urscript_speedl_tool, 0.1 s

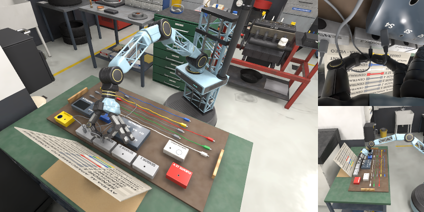R -217 630 456, -9 68 -73, 98 -5 -17, 4, tips 0 -16 158, 30 125 157, 0 12 160, -30 117 163. Base. Camera 704, 3 68 73, 100 -5 0

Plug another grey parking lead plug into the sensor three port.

speedl(in_tool([0.003, 0.000, 0.004, 0.00, 0.00, 0.00]), a=5)
rq_move(255)
set_thumb([0.000, 0.030, -0.020])
set_index([0.000, -0.030, 0.030])
set_middle([0.000, -0.060, -0.030])
set_ring([0.000, -0.050, 0.040])
set_base([0.000, 0.000, 0.00])
